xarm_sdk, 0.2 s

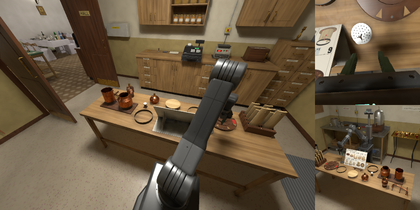R 587 -246 159, 0 0 -100, 0 -100 0, 50. Base. Camera -87 26 787, 73 25 -64, 32 -95 0
arm.set_servo_cartesian([587.3, -245.8, 158.7, 179.9, -0.1, 0.1])
arm.set_gripper_position(385)
base.move(0.0, 0.0, 0.0)

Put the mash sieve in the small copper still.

arm.set_servo_cartesian([608.8, -228.6, 177.5, 180.0, -0.2, 0.0])
arm.set_gripper_position(419)
base.move(-0.1, 0.1, 0.0)
